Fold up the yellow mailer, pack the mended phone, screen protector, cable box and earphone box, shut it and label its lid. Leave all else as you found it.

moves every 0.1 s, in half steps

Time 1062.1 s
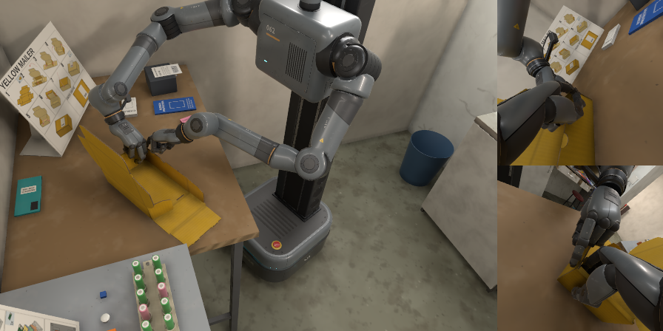C547 R416724470491599492582503442014t516532623i525562625m506562624r487542557e437649558 L438721467469593482591523465000t535423594i530390620m506460564r487462559e556686431

R501520504
hold
Rt501506499i500498499m500499499
Rt502515496i499493498m500494498 L497502495
R501516504t504525491i499488496m500490496r500500503
Rt504529488i499487495m500489495r500500502 Li501500500
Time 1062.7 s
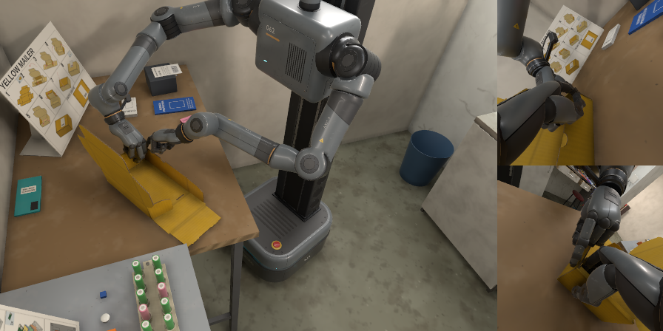C547 R415724470491599492582503443008t516534623i525559624m506558622r487542557e437649558 L438721467469593482591523465000t535423594i530389620m506460564r487462559e556686431

R503514503t504529487i499487495m500491496r500500501 L497502497
R503510503r500500501
R503508503r500500501
Rt505528488 Li500501500
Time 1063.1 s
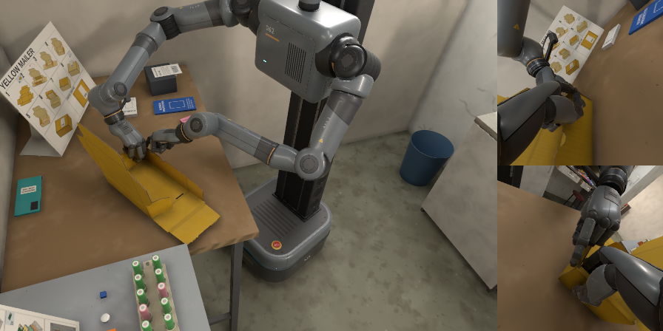C547 R415724470491599493582503443005t516535622i524557623m506556622r486543556e437649558 L437721468469593482591523465000t535423594i530390620m506460564r487462559e556686431

R504506501
Rr500499500
L501502496i500501501
R503506503 L515498507
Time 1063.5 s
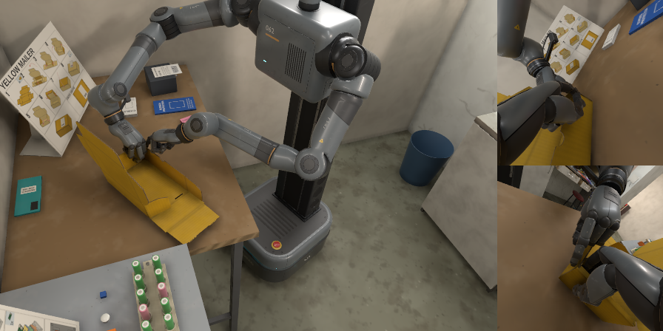C547 R415724470492599493582503443004t516536622i524557623m506555622r486543556e437649558 L438721467469593482591523465000t535423594i530390620m506460564r487462559e556687431

L531490515
L551468513i500499500
L563448500i500499500e542494470
L567444478
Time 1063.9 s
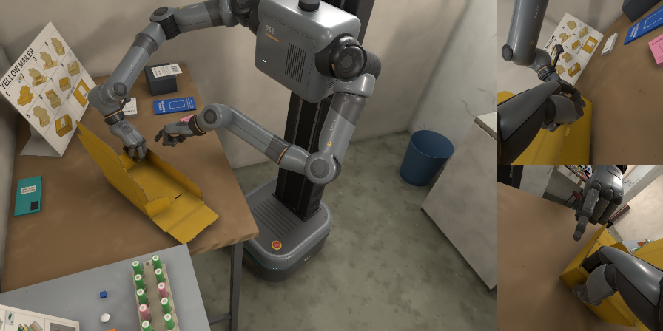C547 R416724470492599493582503443004t516536622i524557623m506555622r486543556e437649558 L449712469469593482591524466000t535423594i530390621m506460564r487462559e563687429

L565450457
L562458443
L555464443
L534478463
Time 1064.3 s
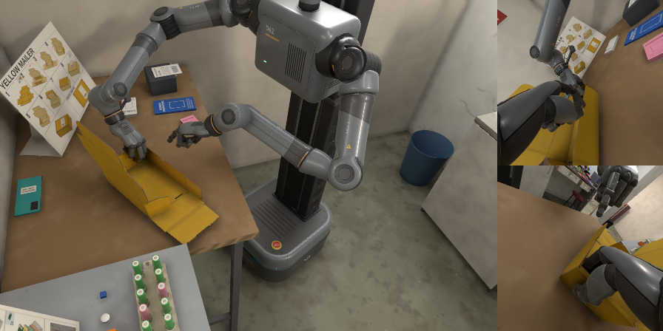C547 R416724470492599493582503443004t516536622i524557623m506555622r486543556e437649559 L462704457469593482591524466000t535423594i530390621m506460564r487462559e577682420

L511492487
hold
hold
hold
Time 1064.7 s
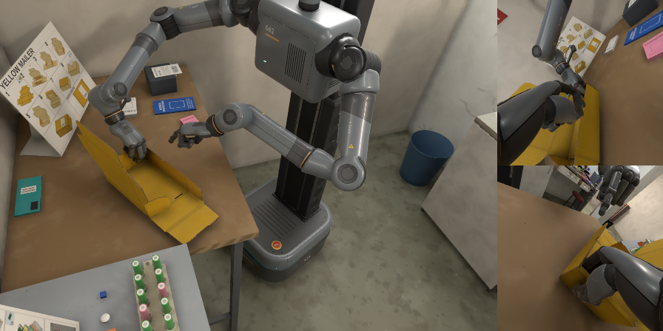C547 R416724470492599493582503442004t516536622i524557623m506555622r486543555e437649559 L462703457469593482591523466000t535423594i530390621m506460564r487462559e578681418

hold
L503500499
Rt506527488i499488495m500494498r500500501
L500500500
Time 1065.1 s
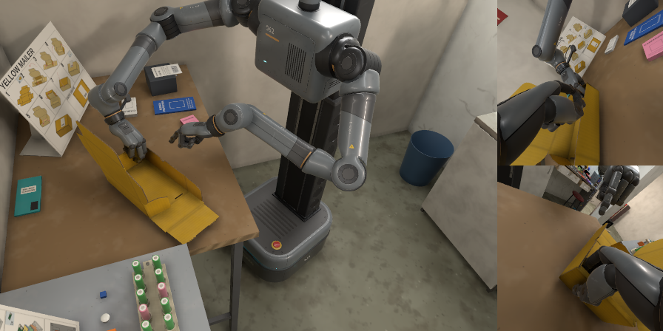C547 R416724470492599493582503442004t516536622i524557623m506555622r486543556e437649559 L463703457469593482591523466000t535423594i530390621m506460564r487462559e578681418

hold
hold
Lt500502503m500500501
Lt499515515i500501500m500502511r500502505
Lt493544529i500503501m500489540r501501527
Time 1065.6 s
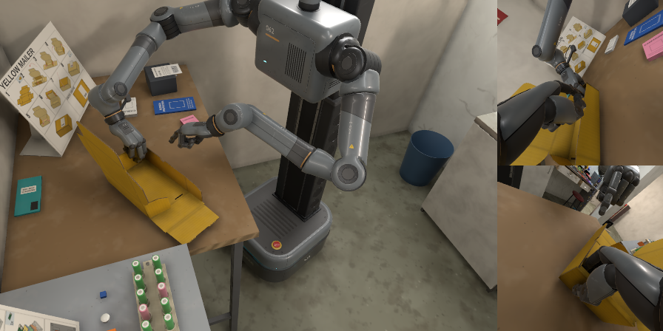C547 R416724470492599493582503443004t517536622i524557623m506555622r486543556e437649559 L463703457470593482591523466000t535427599i529390621m506461568r487463560e578681418

Lt487570527i500503502m500458555r499479554
Lt486567514i500503502m500435544r496443554
Lt488549499m500446519r494432532
Lt493526495m500471502r496457508
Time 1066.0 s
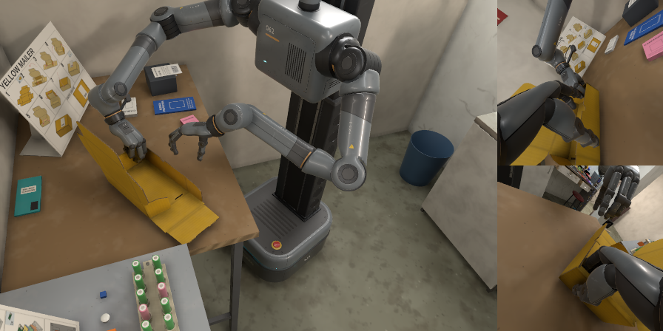C547 R416724470492599493582503443004t517536622i524557623m506555622r486543556e437649559 L463703457470593482591523466077t522495626i529393623m506411625r485428621e578681418

Lm500490499r498483498
Lr499491498
Lm500498500
R501506504 L499500496498502499500t499495501i499510501m500506500r500505499
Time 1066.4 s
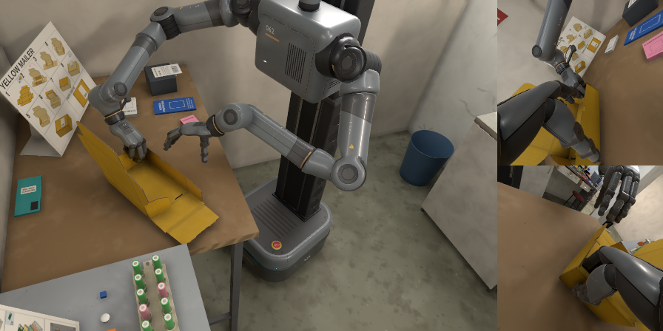C547 R416724470492599493582503443004t517536622i524557623m506555622r486543556e437649559 L463703457469593482591523466096t517513622i529394623m506394625r482394621e578681418

R503506505 L498500489496508499500t499489502i498516502m500512500r501512500
R507506511503502499500 L497500484496510499500t500487502i499514501m500512500r501512500
R513506517503504499500 L498500482496510499500t500489501i499512500m500512500r501511500
R519504524501506496500 L498500482496510499500i499510500m500512500r501512500
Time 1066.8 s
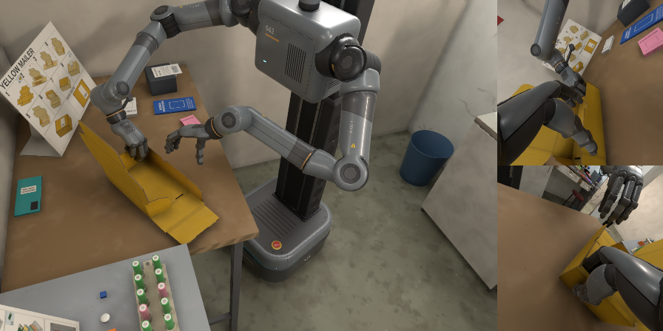C547 R417724472491599494581504441004t517536622i524558623m506555622r486543556e437648561 L462703453469593481589521459074t517500625i527412625m506407625r483408621e578678415

R526504530501506496500 L498500482494510498500i499511500m500512500r501512500
R527504532501506498500e504482539 L498502482494512498500t500496498i499511500m500512500r501512500
R528504535501508498500 L498500480496512501500t500492499i499506500m500512500r501511500
R529504533501508496500 L498500480496510501500t500490500i499506500m500505500r500505500
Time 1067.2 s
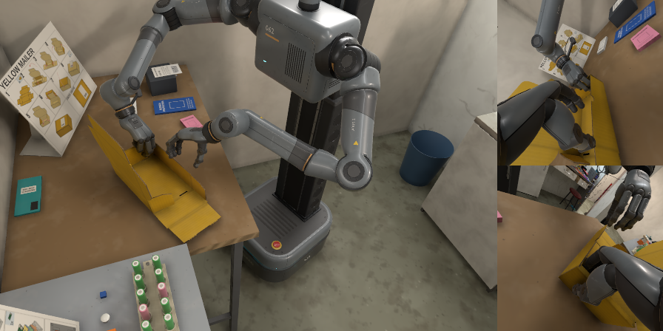C547 R422724477491599494578503438004t517536622i524558623m506555622r486544556e438645570 L462703450468593480586519452056t517495624i526424625m506421625r485422621e579673411

R527504532501506496500 L496500482494510498500t500488500m500505500r500504500
R525504527501506496500 L498502482494510498500t500488500
R520504522 L498500480496510499500t500494499i500505499m500504499
R514504515501504498500 L498500480496510499500t500499500i500500499m500501500
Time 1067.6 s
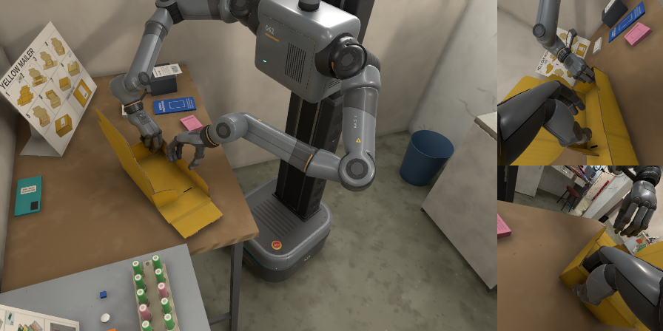C547 R427724483491599494575503434004t517536622i525558623m506555622r486544556e439642576 L461703446467592479582516445037t517481624i526428625m506428625r485427621e579668408

R509504511 L498500482496510499500t500499500i500500499
L498500482496510499500t501490499i500504500m500502500
L496500480494512498500t500498500i500499501m500499500
L496500480494512498500m500499500
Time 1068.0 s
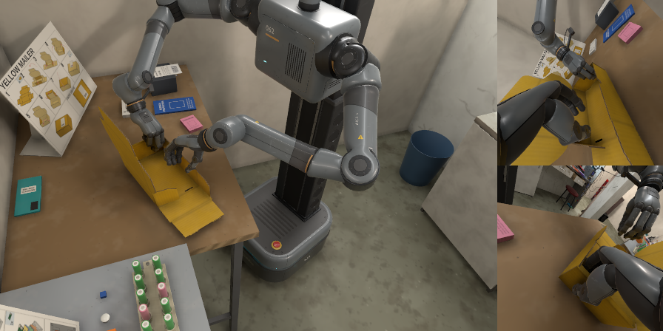C547 R428724484491599494575503433004t517536622i525558624m506555622r486544556e440642578 L460703441466592478576513437028t517475623i526431624m506429624r485428621e578663405

R501504504 L498502482496510499500
L498502482496510499500
L498500482494510500500
L498500487496508499500
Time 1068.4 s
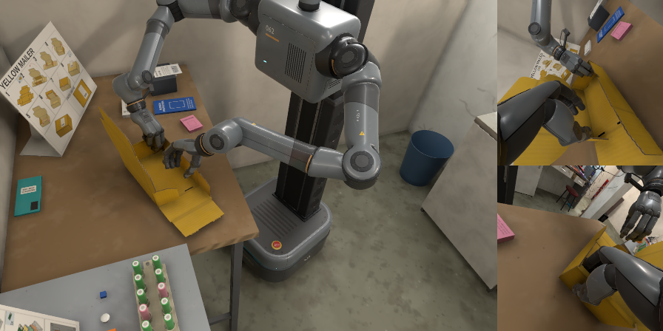C547 R428724485491599494575503433004t517536622i525558624m506555622r486544556e440642578 L460703437465591478571510430034t517478623i526428625m506428624r485428621e577659403

hold
hold
L500500500
hold
R501504503503500499500 L492508487499500502500
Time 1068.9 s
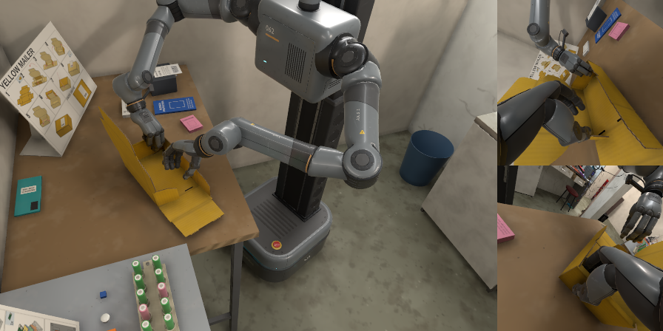C547 R428724485491599494575503433004t517537622i525558624m506555622r486544556e440642578 L460703437466591478570509429034t517478623i526428625m506428624r485428621e577658402

R502504501504500499500 L481522462
R503506499506500502500 L476540454497500501500
R503508499508500503500 L479556461
R502510501506500502500 L487566477499500502500
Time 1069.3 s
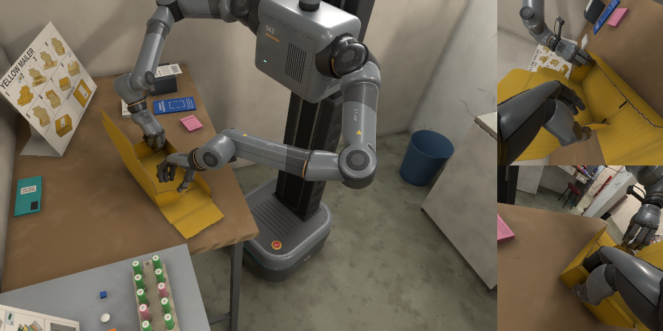C547 R429724484488599498575507434004t517536622i525558623m506555622r486543556e439641577 L456712429465591477570509429034t517478623i526428625m506428624r485428621e574659403

R500508500 L496572488
R500508500 L499560497
L498528499
hold
